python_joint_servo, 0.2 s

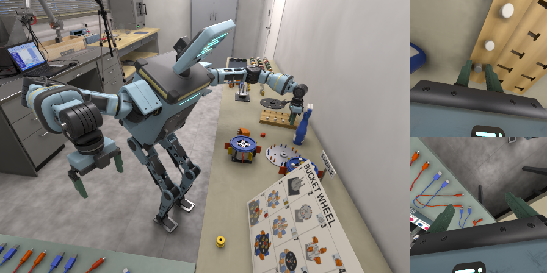R joints 75 124 -37 110 117 -93 -2, 274 -577 240, 0 0 -100, 0 100 0, 110. L joints 125 53 -104 58 98 -82 30, 604 506 42, 1 0 -100, -42 91 0, 30. Torso joints 358. Base. Camera 753 -788 708, -43 70 -57, 84 54 3
right.servo_j([1.307, 2.173, -0.651, 1.916, 2.035, -1.619, -0.044])
right.gripper.move(0.110)
left.servo_j([2.175, 0.923, -1.813, 1.015, 1.706, -1.431, 0.515])
left.gripper.move(0.030)
torso.move(0.358)
base.move(0.000, 0.000, 0.000)

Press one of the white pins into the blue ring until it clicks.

left.servo_j([2.173, 0.922, -1.812, 1.014, 1.707, -1.430, 0.516])
